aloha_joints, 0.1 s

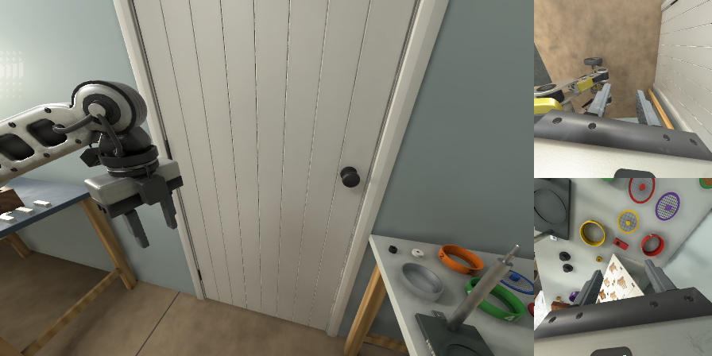R joints 133 74 -118 75 -89 114 -39, 375 -549 260, -15 -10 -98, 58 -81 -1, 74. L joints 97 71 -69 125 -71 111 -47, 319 280 250, 0 0 -100, 96 -27 0, 43. Torso joints 373. Base. Camera 129 23 478, 87 23 -44, 26 -97 0
[1.700, 1.238, -1.203, 2.184, -1.235, 1.938, -0.825, 0.39, 2.316, 1.295, -2.065, 1.307, -1.555, 1.984, -0.679, 0.67, 0.373, 0.000, 0.000, 0.000]

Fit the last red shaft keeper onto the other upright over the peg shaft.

[1.700, 1.237, -1.203, 2.183, -1.235, 1.939, -0.825, 0.39, 2.247, 1.378, -2.086, 1.322, -1.585, 1.928, -0.502, 0.66, 0.373, 0.000, 0.000, 0.000]
